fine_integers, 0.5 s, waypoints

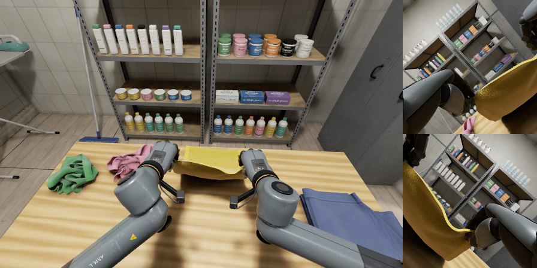R 525 -140 1010, 50 -2 -87, 87 9 49, 0, tips 17 44 122, 24 57 125, 6 55 124, -13 50 121. L 531 91 1034, 49 -3 -87, -85 19 -49, 0, tips 16 -45 121, 24 -56 124, 6 -55 123, -13 -51 121. Base. Head 0 42. Camera 134 0 1507, 74 0 -67, 0 -100 0
52475,-14043,101008,18327,19932,4653,0,1668,4375,12166,2434,5655,12474,560,5521,12432,-1280,4974,12126,53105,9070,103405,-17248,21123,-4898,0,1648,-4513,12064,2428,-5582,12438,560,-5489,12319,-1292,-5101,12092,0,0,0,-12,7337

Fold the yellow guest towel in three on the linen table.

46632,-13713,96383,18352,19983,4590,0,2052,6670,11061,2333,3890,11709,560,4771,12088,-1293,5012,12127,47077,9385,98759,-17499,21407,-4568,0,1987,-6514,11071,2333,-4027,11715,560,-4958,12094,-1306,-5155,12090,0,0,2,-17,7343
